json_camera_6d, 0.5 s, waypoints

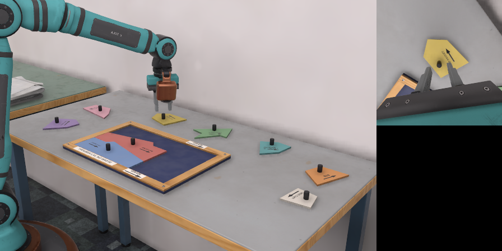R -93 -68 1674, 0 93 36, 98 -7 19, 38. Camera 586, 0 -93 -36
{"arm": {"position": [-0.093, -0.068, 1.674], "rotation": [-0.205, -0.350, 0.914, 0.979, -0.073, 0.192], "gripper": 0.038}}

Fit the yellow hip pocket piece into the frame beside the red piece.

{"arm": {"position": [-0.093, -0.038, 1.685], "rotation": [-0.205, -0.350, 0.914, 0.979, -0.073, 0.192], "gripper": 0.038}}
